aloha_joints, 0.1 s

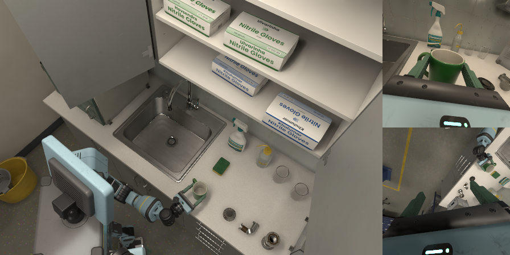R joints -3 146 61 78 -39 116 -139, 295 -253 1525, 18 0 -98, 0 100 0, 110. L joints 22 -3 -37 96 104 73 70, 523 150 1010, 84 55 -1, 55 -84 0, 77. Torso joints 515. Camera 409 -354 2547, 7 50 -86, 99 -14 1
[0.390, -0.044, -0.638, 1.679, 1.810, 1.273, 1.221, 0.70, -0.047, 2.552, 1.063, 1.361, -0.678, 2.019, -2.420, 1.00, 0.515]

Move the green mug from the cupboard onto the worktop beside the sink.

[0.389, -0.044, -0.639, 1.677, 1.807, 1.271, 1.225, 0.61, -0.048, 2.552, 1.063, 1.362, -0.677, 2.018, -2.420, 1.00, 0.515]
